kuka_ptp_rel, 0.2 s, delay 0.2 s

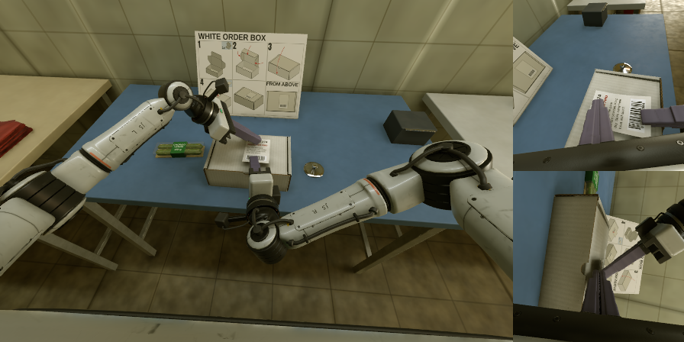R joints 73 9 -119 108 -11 -93 -153, 517 30 100, 96 15 -25, 26 -1 97, 0. L joints 55 26 -51 76 -99 63 -39, 605 28 103, 25 -68 -69, -94 -34 -1, 0. Torso joints 345. Base. Head 3 52. Camera 144 4 528, 62 3 -78, 5 -100 0

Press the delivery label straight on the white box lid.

R: PTP_REL {A1 0.20, A2 0.07, A3 0.16, A4 0.53, A5 0.19, A6 -0.35, A7 -0.21}
R: GRIP(12.2)
